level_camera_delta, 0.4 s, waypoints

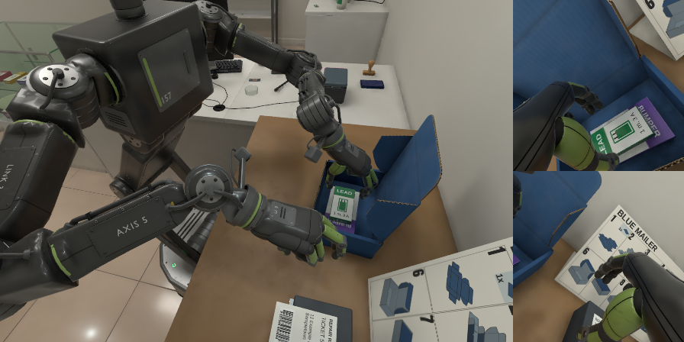R 72 430 215, 29 95 -11, 94 -31 -17, 73, tips 15 3 125, 24 91 126, 6 90 125, -10 40 66, -22 39 59. L 202 508 417, 0 100 0, -94 0 35, 66, tips 15 -6 124, 24 -87 125, 7 -87 125, -10 -40 66, -22 -39 60. Base. Camera 609, -4 72 69, 100 6 0

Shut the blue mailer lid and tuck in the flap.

R500500500500500500501t500500500i500499500m499500500r500500500l500500500 L467457539486501496499t500500500i500501500m500500500r500500500l501500499 B500500500
